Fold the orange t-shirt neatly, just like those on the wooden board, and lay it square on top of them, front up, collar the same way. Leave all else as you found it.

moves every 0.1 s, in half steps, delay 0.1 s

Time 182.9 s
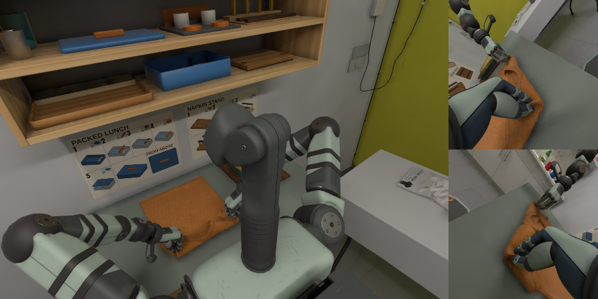C534 R503694414500600501410500456001t513529605i518542605m503543606r489543602e576601413 L450693377500600500422500438002t513469606i518455606m504453606r489457602e408596317

Rt500508499 Lt500496498i499504499m500507499
Ri499498499m500497498 Lm500508499
Rt501517494i498493497m501494496 Lt501481495i499508497m500505497
Rt503524490i498488495m501491495 Lt503472491i499513495m501505496
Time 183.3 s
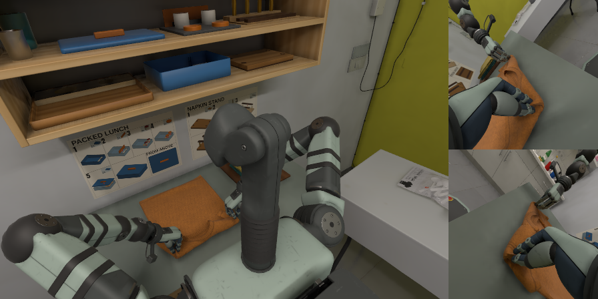C534 R503694414500600501410500456000t512530606i519542605m503541607r489539602e576601413 L450693377500600500422500438001t512471606i518457606m503457607r489462602e408596317

Rt503526489i498486494m501490495 Lt504466487i498516493m501506495
Lm501510494
hold
hold
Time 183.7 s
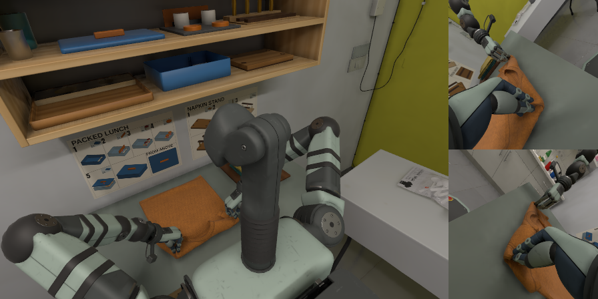C534 R503694414500600501410500456000t512533605i519540605m504541606r489539602e576601413 L450693377500600500422500438000t513468606i520456606m503454607r489462602e408596317

hold
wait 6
R503494499 L501494498
R503488497 L500488496
R506482492498498499500 L501484492
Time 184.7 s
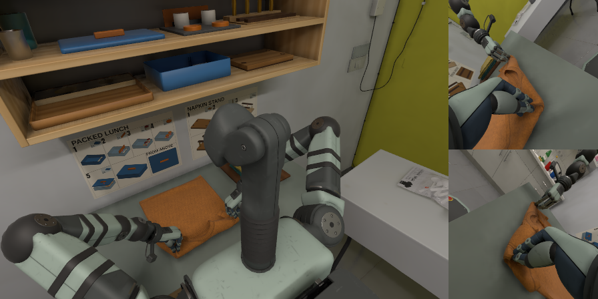C534 R503693414500600501410500456000t512533605i519540605m504541607r489539602e576601413 L450693377500600500422500438000t512467606i519456606m502454607r489462602e408596317

R507480490 L502482490
R509482489 L503482488
R513486486 L505486485500502500500
R514492484 L507492484
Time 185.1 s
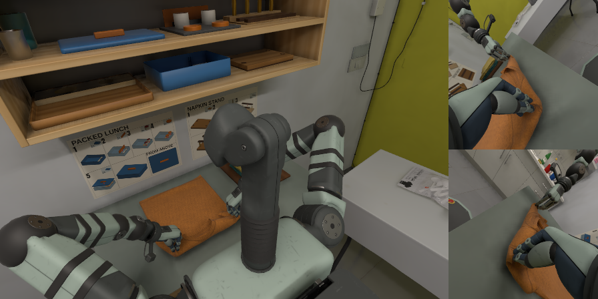C534 R504690412500600500411500455000t512533605i519540605m504541607r489539602e579599411 L450689375500600500422500438000t512467606i519456606m502454607r489462602e409594314

R514496482 L508496482
R518498479 L508498477
R519498478 L509500475
R518500479 L509500475
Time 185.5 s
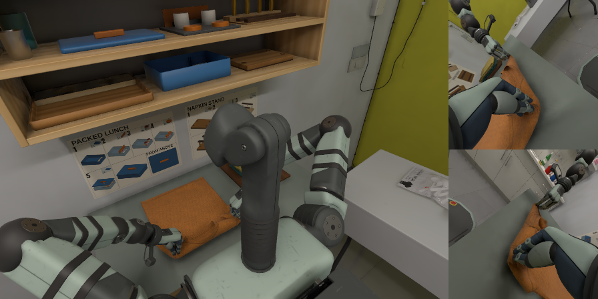C534 R508689408500600500411500455000t512533605i519540605m504541607r489539602e583598409 L452689371500600500421500438000t512467606i519456606m502454607r489462602e408592311

R517502481 L508502477
R516506483 L507506479
R514510482 L506512481
R514514484e510514502 L505514483
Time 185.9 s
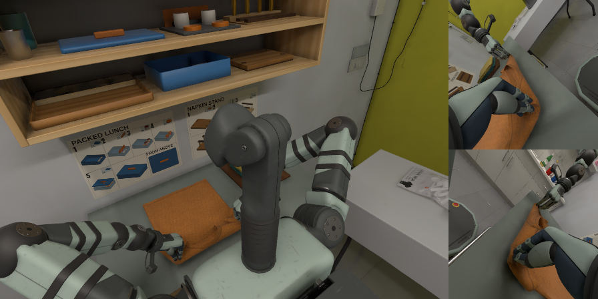C534 R511690404500600500411500455000t512533605i519540605m504542607r489539602e586598408 L453690366500600500421500438000t512467606i519456606m502454607r489462602e408592309

R512514488 L505514485
R508512491 L503512488
R508510492 L501508492
L501504494
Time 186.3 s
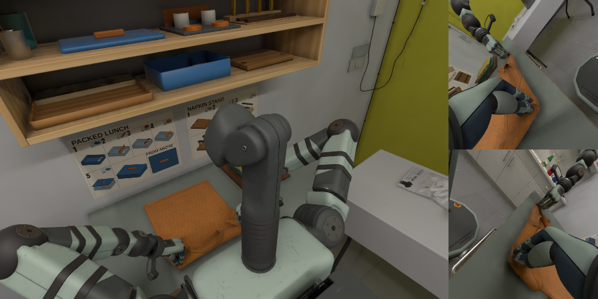C534 R513693402500600500411500455000t512533605i519540605m504542607r489539602e588601408 L454693364500600500421500438000t512467606i519456606m502454607r489462602e407594309

hold
hold
hold
R499498497t503521491i498490496m500492496r500501500 L502498501500498500500t503472489i498515493m501509495r500499500
R495498496501502498500t502510496i499500499m499500498r500507500 L505498502t502486495i499505498m501502497r500493500
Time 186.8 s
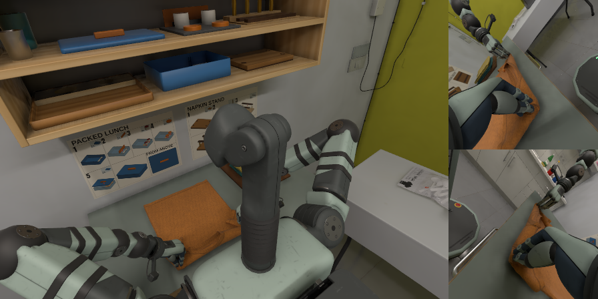C534 R514694402500600500411500455000t512533605i519540605m504542607r489539602e589601408 L454693363500600500421500438000t512467606i519456606m502454607r489462602e406595309

R495500496t501496499i500512502m499509499r500511500 L506498501499498502500t501503498i500493500m501494498r500489500
R497500497t500491500i497511500m500511499r500512500 L504500500t502509499i502490500m501492499r500488500
R499498497t500489500i498514500m500512499r501508499 Lt501511498i501490499m501492499r501492499
R499496497t500492500i499507499m500507499r500507500 L500496500i500494499r500493500
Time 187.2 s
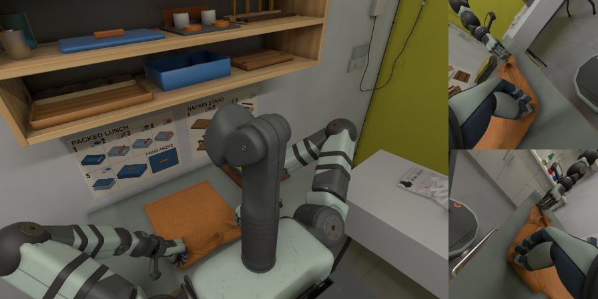C534 R513694401501600500410501456008t513529604i518549606m503550606r489549602e587601409 L455693364499600500422499437009t512470605i518448606m503448605r489451602e407594310

R498484499502504501500t500497500m500503500 L500482500500496500500t500504500i500499499m500498500
R497470501502510501500 L499470502500490500500
R497462503500516500500m500499500 L498464504502484501500t500499501m500501500
R496462505500522500500 L497464507502478501500t500499500
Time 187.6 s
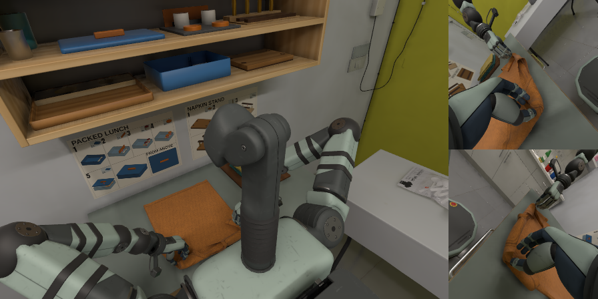C534 R512690402500600500408500461019t512524604i518555605m503555605r489555602e589599407 L455689365499600500426499433019t513477604i518445605m503445605r489446602e408592308

R488470508500526500500 L496470514501474498500e506488487
R483480510500526500500 L497478521501474498500e507490499
R475484511500526500500 L497486527500474500500e513488515
R469486511500526500500 L501488533499474502500e518486523
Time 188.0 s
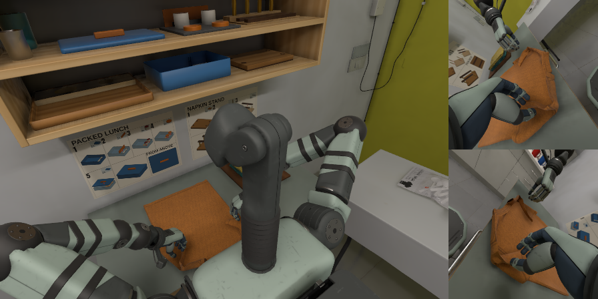C534 R509684404500600500402500479018t512524605i518555605m503554605r489555602e591596404 L454683369500600500440500420017t513476604i518445605m503445605r489446602e410588305

R466488509500526500500 L504490537500474500500e521486531
R461490509500526500500 L507492540500474500500e523486538
R453492512500526500500 L506492546500474500500
R451496511500526500500 L504496550502474501500
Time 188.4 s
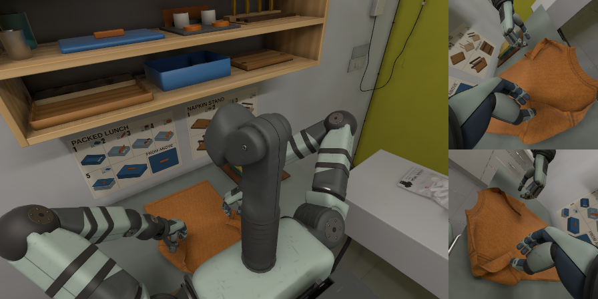C534 R500681407501600500400501499018t512524605i518555605m503554605r489555602e583592405 L455681378500600500457500409017t513476604i518445605m503445605r489446602e415585312

R459498508500520500500 L504498541502480501500
R472498505502512501500 L506498527500488500500
R485498500502506501500 L503498512500494500500
hold
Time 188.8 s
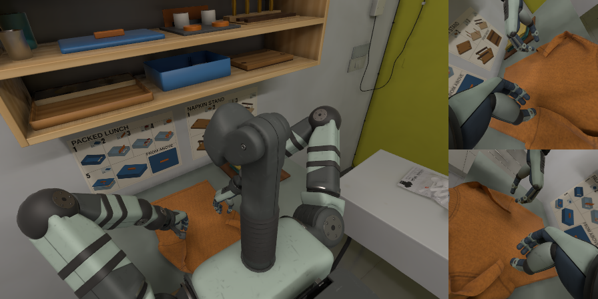C534 R492681409501600500401501513018t512524605i518555605m503554605r489555602e573589407 L456681386500600499470499405017t513476604i518445605m503445605r489446602e420583320

R501498498
hold
Rt500498500i500502500m500502500r500503500 Lt500502500i500499500m500498500r500498500
Rm500503500 L494498504502502501500
R499498497499496502500 L484498512503504503500
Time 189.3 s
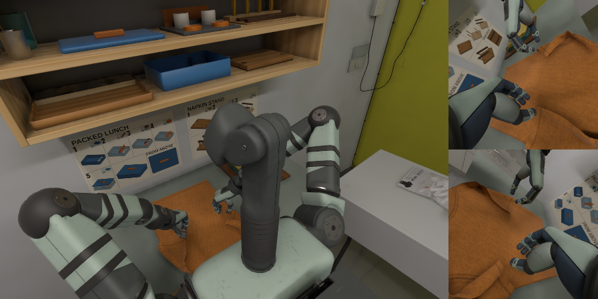C534 R492681409501600500401501513019t512524605i518555605m503555605r489555602e572589407 L456681386500600500470500405018t513476604i518445605m503445605r489445602e420583320

R495498496499494502500 L472500518503508503500
R494500493499492502500 L462500527505510504500
R487500490501488503500 L454500535507514505500
R483500488501488503500 L450502539506516507500
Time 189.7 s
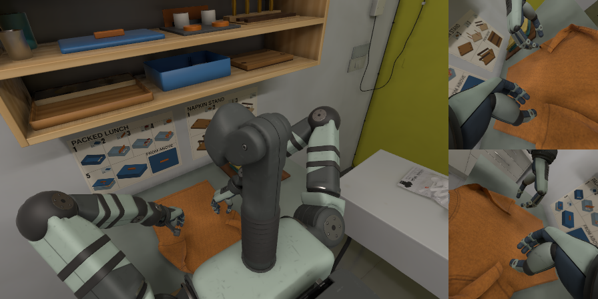C534 R491681409499600500400499509023t512522605i518557605m503557605r489558602e572589407 L450681391497600503465501406021t512478604i518444605m503444605r489444602e418585320

R480500487499486502500 L447502542508516508500
R476500485498486504500 L447500542508518506500
R473500482500486504500 L447500542508518506500
R469502480500486504500 L449502541508516508500
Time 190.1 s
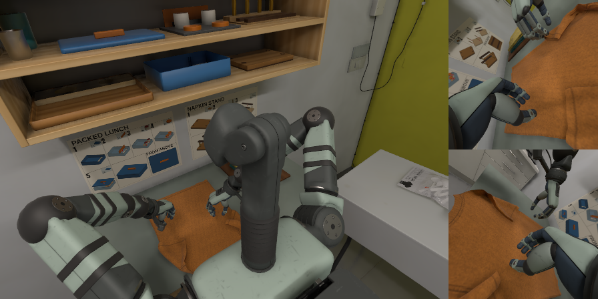C534 R486681406497600499400497499023t512522605i518557605m503557605r489558602e568590409 L438681401493599508453504412021t512478604i518444605m503444605r489444602e415590322

R460502476500484504500 L455504539508516508500
R453502473498484504500 L456504540506516507500
R444502469498484504500 L456504540507514505500
R441506465500482504500e440514508 L457506538507512505500
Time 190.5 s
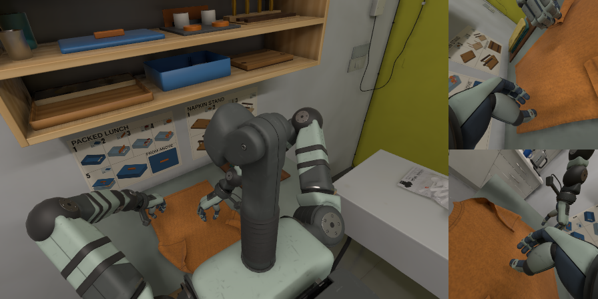C534 R477682401495600498401494487023t512522605i518557605m503557605r489558602e559591410 L427682411490598514442506419021t512478604i518444605m503444605r489444602e414595327

R443506466500482504500e442518507 L458510536507512505500
R447506470498484504500e444518504 L460512537505512504500
R455508474498486504500e451518503 L462514536504512506500
R463510480500488504500 L464516537506512507500
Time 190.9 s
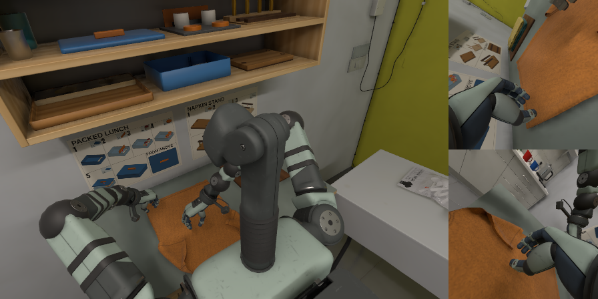C534 R464683395492600497404492474023t512522605i518557605m503557605r489558602e546594411 L418685420488597519434507425021t512478604i518444605m503444605r489444602e413603333

R470514483501490503500 L467518536507510505500
R474518484499492502500 L470520533505510504500
R479518489499492502500 L473518527505510504500
R486516492501494503500 L480516522503508503500
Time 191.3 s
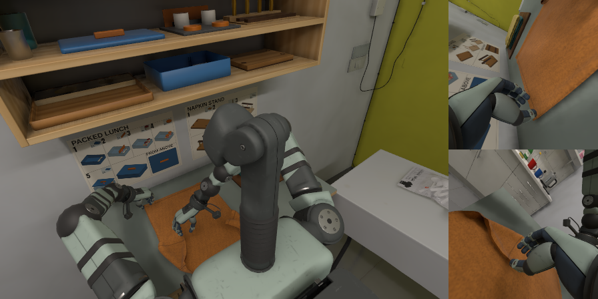C534 R456687391491600496406490466023t512522605i518557605m503557605r489558602e538598412 L410689428486596524428507431021t512478604i518444605m503444605r489444602e414613339

R492512494501496503500 L486512516503504503500
R497508497 L493506510504504502500
R501502498 L497502503
R501500498500500500500
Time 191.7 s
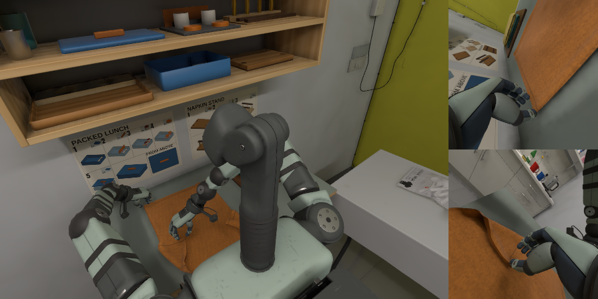C534 R454690390490599496408489463023t512522605i518557605m503557605r489558602e535600412 L406692433486595527424507435021t512478604i518444605m503444605r489444602e414621343

hold
hold
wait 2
L503496499
hold
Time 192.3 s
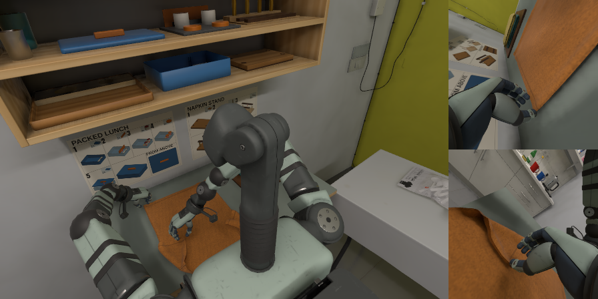C534 R453690389490599496408489463023t512522605i518557605m503557605r489558602e534600412 L405692433486595527424507435021t512478604i518444605m503444605r489444602e414622343

hold
hold
R503502499 L503502499
R504508500 L504506502
R504514500 L504512502
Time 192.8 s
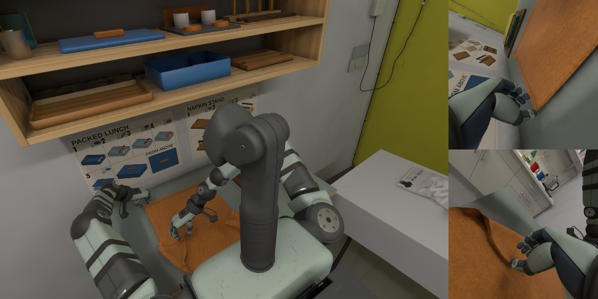C534 R454691389490599496408489463023t512522605i518557605m503557605r489558602e534600412 L405693433486595527424507435021t512478604i518444605m503444605r489444602e415622343

R504520500 L504516502
R504522500500498500500 L503520503499500502500
R504520500 L501518503
R504516500 L502514501
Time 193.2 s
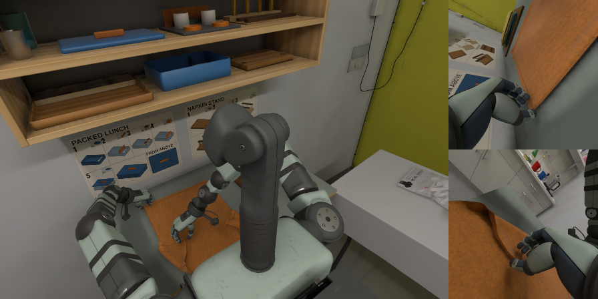C534 R454695390490599496408489462023t512522605i518557605m503557605r489558602e533603413 L405697434486595527424507435021t512478604i518444605m503444605r489444602e415625345

R504510500 L502508501500500500500
hold
hold
L503498497
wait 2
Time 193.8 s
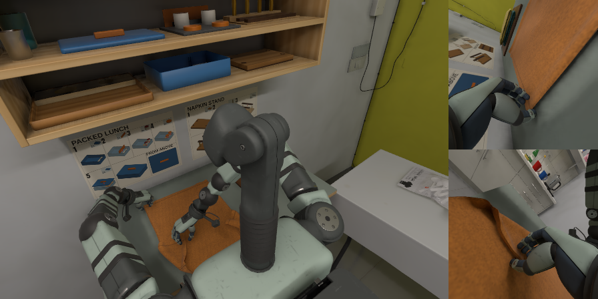C534 R455697390490599496408489462023t512522605i518557605m503557605r489558602e533605414 L405698435486595526424507435021t512478604i518444605m503444605r489444602e416628346

L503500497
L503502497
L502504496
L502506496i500499500
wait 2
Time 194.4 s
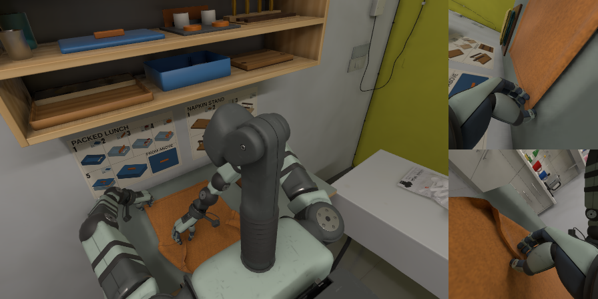C534 R455697390490599496408489462023t512522605i518557605m503557605r489558602e533605414 L405699435486595527424507435021t512478604i518445605m503444605r489444602e416628346

Li500499501
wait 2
R501502498t500504500i500498500m500497500r500496500 L504506500t500497500i500502500m500503500r500504500
R499504497t500506500i500496500m500495500r500495500 L506506501t500495500i500505500m500505500r500505500
R496502498r500495500 L506506501i500505500r500505500
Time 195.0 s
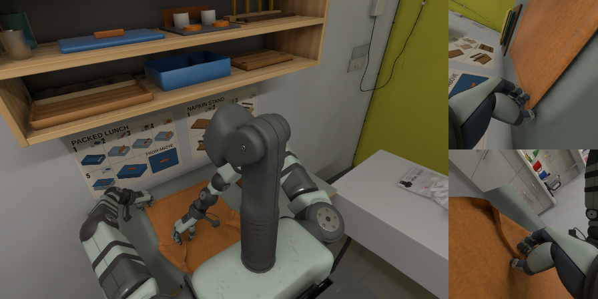C534 R455698390490599496408489462020t512523605i518556605m503556605r489556602e533605414 L406699435486595527424507435019t512477604i517446605m503445605r489445602e416629346

Rt500505500i500496500m500495500r500495500 L506506501t501495500i500505500m500505500r500505500
R497498497t500505500i500496500m500495500r500495500 L506506501t500496500i500505500m500505500r500505500
Rt500505500i500496500m500495500r500495500 L506506501t500496500i500504500m500505500r500505500
Rt500505500i500496500m500495500r500494500 Lt500495500i500504500m500505500r500505500
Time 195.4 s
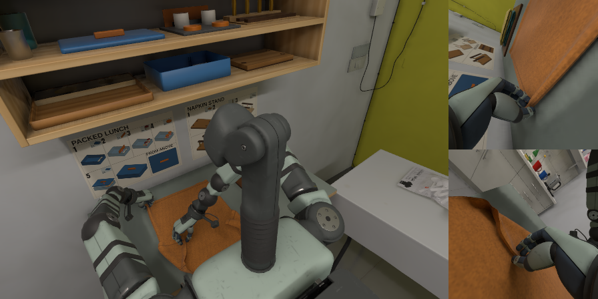C534 R454698389490599496408489462008t512530605i518551605m503550605r489550602e532605414 L407699436486595527424507435008t512472605i517453605m503451605r489452602e417629346

R500500500t500505500i500496500m500495500r500494500 Lt500495500i500504500m500505500r500505500
Rt500505500i500496500m500495500r500494500 Lt500495500i500504500m500505500r500506500
Rt500505500i500495500m500495500r500494500 Lt500494500i500505500m500506500r500506500
Rt500506500i500495500m500494500r500494500 Lt500493500i501500500m500506500r500505500
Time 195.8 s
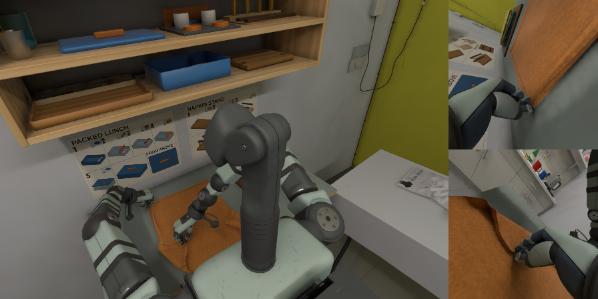C534 R454698390490599496408489462000t512534605i518547606m503545606r489543603e532605413 L407699436486595527424507435001t512469605i517455606m503456606r489458602e417629347

Rt500507499i500494499m500493499 Lt500491499m500506499
Rt500504499i500492499 Lt501490497i500506498m500503498
Ri500492498 Lt502481494i499513496m501506497
Rt501506498i499494498m501496498 Lt503473488i498518493m501508495
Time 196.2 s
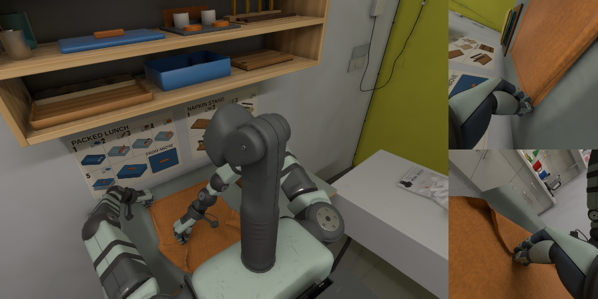C534 R454698389490599496408489462000t512533606i518544606m502541607r489538603e532605413 L407698436486595527424507435000t512467606i518455606m503460606r489462602e417629347

Rt502518495i499494498m501494498 Lt504471488m501508496
Rt503527490i498491496m502492496
Rt504532486i498488494m502490494 Lt505477489
Rt504528487 Lt504476489i498516493
